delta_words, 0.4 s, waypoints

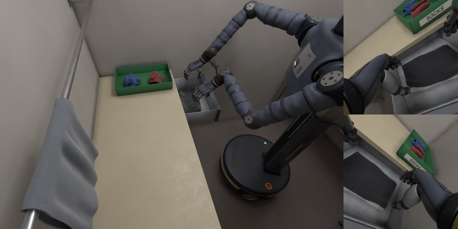R 153 817 1041, -6 100 0, -98 -6 -20, 73, tips 15 3 125, 21 91 126, 4 91 125, -12 91 122, -28 91 108. L 193 818 848, -7 99 9, 98 5 19, 73, tips 15 -2 124, 21 -91 126, 4 -91 125, -13 -91 122, -28 -93 108. Base. Camera 1636, 0 76 65, 100 0 0

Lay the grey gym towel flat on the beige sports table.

R up 29 open 1t500500500i500500500m500500500r500500500l500502500 L right 1 up 29 close 1t500500500i500500500m500500500r500500500l501499500 B500500500
